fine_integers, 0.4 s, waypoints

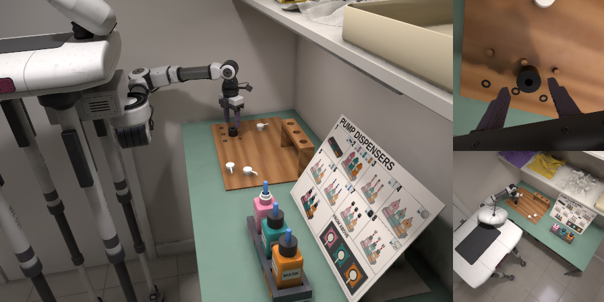R 607 259 71, 0 0 -100, 47 -88 0, 57. Base. Camera 406 -1012 703, 11 85 -52, 98 -17 -6
60736,25889,7072,30428,7667,-63,5678,0,0,0

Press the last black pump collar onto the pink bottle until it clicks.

60717,25909,6450,30461,7694,-14,5679,-8,-11,-1
